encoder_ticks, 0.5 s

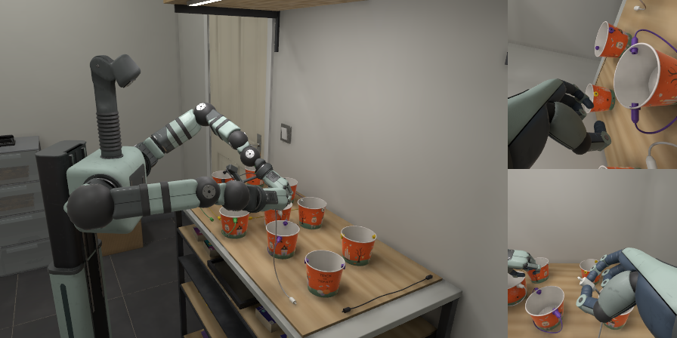R joints 138 60 47 98 14 -26 -20, 562 -189 268, 1 79 -62, 98 12 17, 2, tips 15 28 90, 17 47 92, 6 37 53, -9 36 47. L joints 127 25 54 98 29 7 -74, 612 55 160, 44 12 -89, -57 80 -18, 13, tips 14 -21 91, 14 -58 92, 5 -37 62, -8 -34 55. Torso joints 705. Base. Camera 527 -1122 677, -2 95 -32, 100 3 2
3623,2732,2583,3168,2206,1757,1825,2,15,28,90,17,47,92,6,37,53,-9,36,47,3498,2332,2663,3158,2374,2132,1204,13,14,-21,91,14,-58,92,5,-37,62,-8,-34,55,705,0,0,2048

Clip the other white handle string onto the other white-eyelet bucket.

3524,2681,2698,2961,2100,1714,2047,0,16,39,85,18,36,85,6,37,53,-9,36,47,3533,2182,2683,3224,2380,2320,1147,13,14,-21,91,14,-58,92,5,-37,62,-8,-34,55,704,0,0,2048
